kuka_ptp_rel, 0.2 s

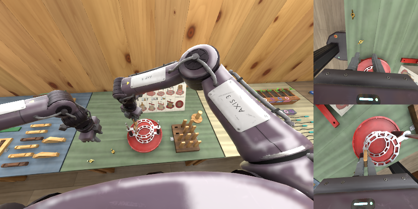R joints 101 -12 -123 71 -59 21 28, 473 98 209, 0 0 -100, -53 -85 0, 9. L joints 110 66 -127 122 -69 -4 52, 377 285 221, 1 0 -100, 100 -3 1, 34. Torso joints 892. Base. Camera 131 -4 777, 61 -7 -79, -10 -99 0

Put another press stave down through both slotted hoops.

R: PTP_REL {A1 -5.75, A2 -0.01, A3 1.43, A4 -3.65, A5 -1.89, A6 -4.35, A7 -3.46}
R: GRIP(0.0)
L: PTP_REL {A1 -0.17, A2 0.02, A3 -0.09, A4 0.00, A5 0.19, A6 -0.20, A7 -0.04}
SET_torso({t1 1.5})
